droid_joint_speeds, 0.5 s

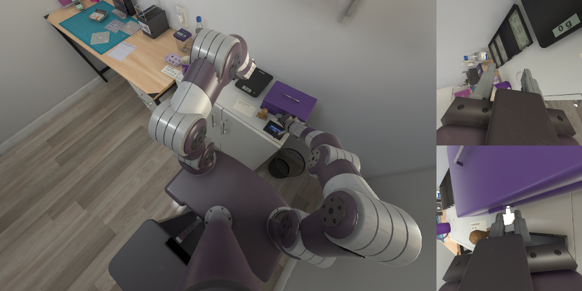R joints -16 18 95 28 -77 -24 109, 541 42 37, 51 56 -65, 6 -78 -62, 20. L joints 9 -5 65 78 -100 25 31, 538 358 206, 59 51 -63, -48 -41 -78, 50. Torso joints 692. Camera -13 36 741, 28 22 -93, 62 -78 0

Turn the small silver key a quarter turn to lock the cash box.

[0.13, 0.22, -0.09, 0.00, 0.24, -0.41, -0.15, 1.00, 0.00, 0.04, -0.03, 0.02, -0.07, 0.01, 0.08, 0.47, 0.008]
